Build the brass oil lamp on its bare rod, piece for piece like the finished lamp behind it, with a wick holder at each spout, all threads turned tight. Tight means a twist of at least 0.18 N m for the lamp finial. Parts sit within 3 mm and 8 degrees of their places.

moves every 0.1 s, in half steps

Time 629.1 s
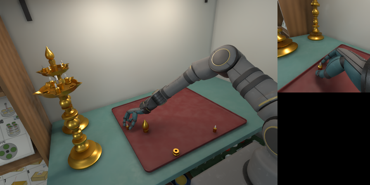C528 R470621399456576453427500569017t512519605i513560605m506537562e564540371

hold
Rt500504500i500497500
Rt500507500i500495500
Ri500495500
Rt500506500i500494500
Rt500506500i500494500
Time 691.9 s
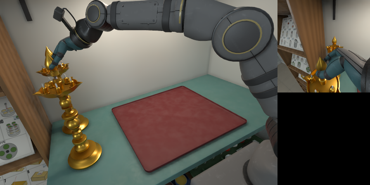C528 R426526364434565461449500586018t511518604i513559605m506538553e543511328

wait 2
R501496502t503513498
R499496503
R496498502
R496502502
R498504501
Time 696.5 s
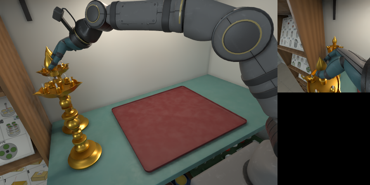C528 R426526363434565461449500586018t511518605i513559605m506538553e542511328

hold
hold
hold
R504498503496500497500
R504498503496500493500
R504498503495500491500
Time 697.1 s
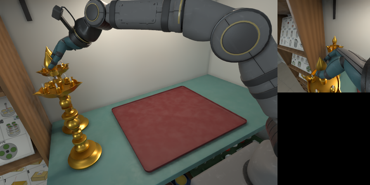C528 R426526363436565460449502586018t511518605i513559605m506538553e542511328

R504498503495500491500
hold
hold
R503498501499500498500
Rt503513497
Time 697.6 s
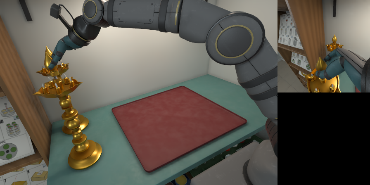C528 R426526363438567459449505586018t511518605i513559605m506538553e540513329

hold
hold
R504498503
R504500503
R504502503
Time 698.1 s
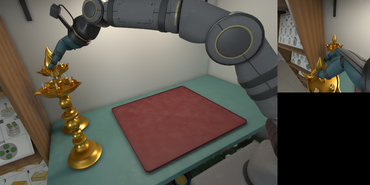C528 R426526363438567459449505586017t513518605i513559605m506538553e540513329

R503504501
R503506501
R503508501
R503510501
hold
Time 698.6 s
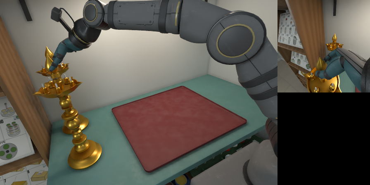C528 R426527363438567459449505586018t512517604i513558605m506538553e541512329

hold
R501496502
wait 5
Rt501507499i501494499
Rt501500500i501500500
Rt500499500i500501500
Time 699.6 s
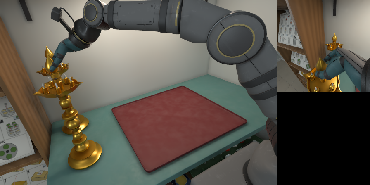C528 R426527363438567459449505586020t511516605i513559605m506538553e541512329

Rt500499500i500502500
Rt501498500i500502500
Rt501497500i500503500
Rt501495500i500506500m500499503
Rt501497500m500499506
Ri500504500m500499506
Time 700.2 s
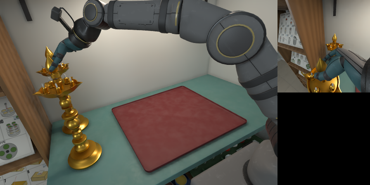C528 R426527363438567459449505586027t513511605i513566605m506537557e540513329

Rm500500505
Rm500500504
hold
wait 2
R503498501506498499500
R503498501518494495500
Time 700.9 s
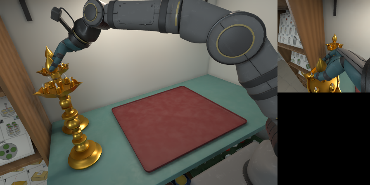C528 R426527363438567459449505586028t513511605i513567605m506536562e540513329

R502496499532490492500
R502494499540486489500
R500494500543486488500
R500494500543484488500
R501494497543486488500
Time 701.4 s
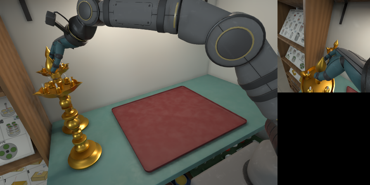C528 R426527363447581474441487580028t513511605i513567605m506536562e539513327

R501494497543486488500
R501494497543486488500
R502494499543486488500
R501496497543484488500
R503496496543484488500
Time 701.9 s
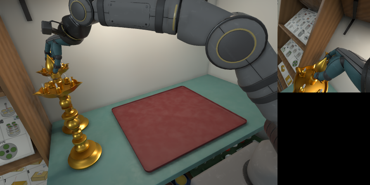C528 R426527363456590494432471567028t513511605i513567605m506536562e538513325

R503496496538488490500
hold
hold
hold
R502498504
hold
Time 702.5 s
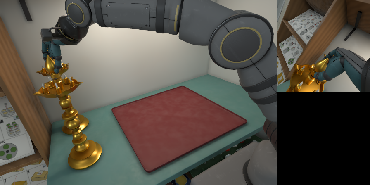C528 R427526363459591504428465560028t513511605i513567605m506536562e538512323

hold
Rt500505500i500495500
hold
Rt500505500i500495500
Rt499500500i500495500
Rt500499500i500495500
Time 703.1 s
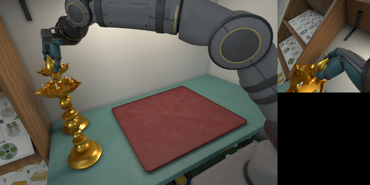C528 R427526363459591504428465560021t513514605i513561605m506536562e538513323

Ri500495500
Rt500503500i500498500
Rt501508499i501494499m500500499
Rt501513498i502489497m500500497
Rt500513498i501488497
Rt500514497i501487496m500500497
Ri501487497m500500497
hold
Rm500500497
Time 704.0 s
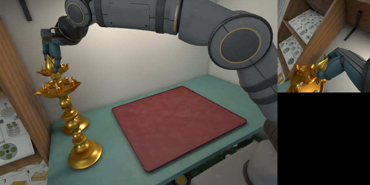C528 R427526363459591504428465560019t513516604i512558605m506537557e538513323

hold
hold
Rm500500498
hold
hold
Rm500501499
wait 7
R502498504t500507499i501494499m500500501
Rt500496500i500504500m500500502
Rt498495500i501505500
Rt493497500i507503500m500500502
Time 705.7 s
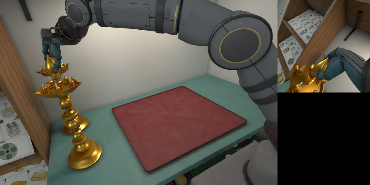C528 R427526363459591504428465560024t513513604i513561605m506537555e538513323

Rt487502500i513498500m500500502
Rt484506500i515494500m500500502
Rt489508500i510493500
Rt497510500i502491499m500500501
Rt506513500i495488498m500500501
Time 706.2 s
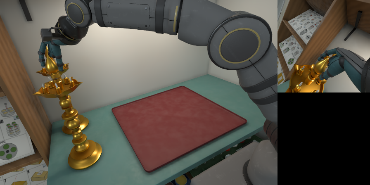C528 R427526363459591504428465560014t496519605i529555605m506537557e538513323

Rt510515499i493486496
Rt512509500i494489497m500500501
Ri494490497
Rt512509499i493490496
Rt512509498i492490496
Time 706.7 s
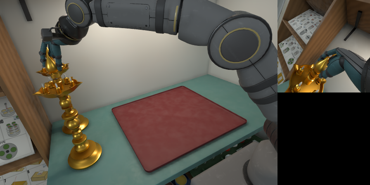C528 R427526363459591504428465560012t500520605i526553606m506537558e538513323

Rt513510498i492490496
Rt513511497i492490496
Rt513513497i493489496
Rt512514497i494488496m500500501
hold
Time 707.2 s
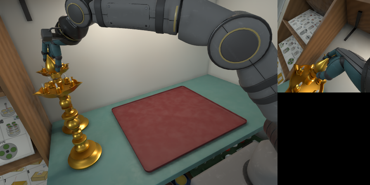C528 R427526363459591504428465560019t509515605i516557605m506537558e538513323

Rt504500500i496502500
Rt502497499i498505500
Rt501497500i500506500
Rt497498500i505503500
Rt490501500i511500500
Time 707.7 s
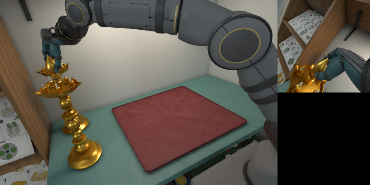C528 R427526363459591504428465560025t511512605i514562605m506537559e538513323

Rt485505500i515495500
Rt486507500i513494500
Rt494509500i506492500
Rt503512500i497489498
Rt509515499i492486496
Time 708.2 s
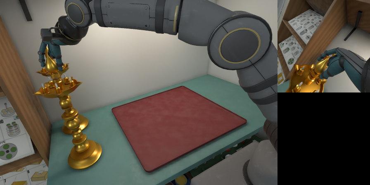C528 R427526363459591504428465560012t497521605i528553605m506537559e538513323

Rt512510500i493489497
hold
Ri494490497
Rt512510498i493490496
Rt512510498i492490496
